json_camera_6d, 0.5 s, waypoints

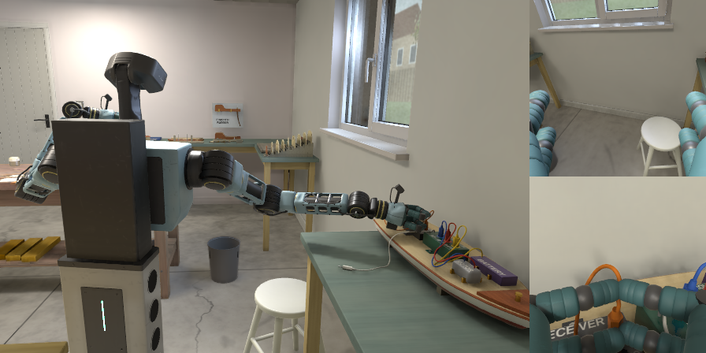R 509 136 1070, 95 21 -21, -25 16 -95, 0, tips 19 -4 109, 19 6 109, -19 7 107, -19 -3 101. L -512 -208 1386, 87 14 47, 41 30 -86, 112, tips 19 66 131, 19 -66 131, -19 -66 131, -19 66 131. Camera 476, 2 -98 -22
{"right": {"position": [0.509, 0.136, 1.070], "rotation": [0.163, -0.964, -0.209, -0.249, 0.165, -0.954], "gripper": 0.000, "thumb": [0.019, -0.004, 0.109], "index": [0.019, 0.006, 0.109], "middle": [-0.019, 0.007, 0.107], "ring": [-0.019, -0.003, 0.101]}, "left": {"position": [-0.512, -0.208, 1.386], "rotation": [0.264, -0.943, -0.203, 0.410, 0.301, -0.861], "gripper": 0.112, "thumb": [0.019, 0.066, 0.131], "index": [0.019, -0.066, 0.131], "middle": [-0.019, -0.066, 0.131], "ring": [-0.019, 0.066, 0.131]}}

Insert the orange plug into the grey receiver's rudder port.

{"right": {"position": [0.511, 0.143, 1.073], "rotation": [0.168, -0.963, -0.209, -0.246, 0.164, -0.955], "gripper": 0.000, "thumb": [0.019, 0.008, 0.098], "index": [0.019, -0.013, 0.091], "middle": [-0.019, -0.007, 0.093], "ring": [-0.019, 0.005, 0.097]}, "left": {"position": [-0.511, -0.208, 1.386], "rotation": [0.266, -0.942, -0.203, 0.409, 0.301, -0.861], "gripper": 0.112, "thumb": [0.019, 0.066, 0.131], "index": [0.019, -0.066, 0.131], "middle": [-0.019, -0.066, 0.131], "ring": [-0.019, 0.066, 0.131]}}
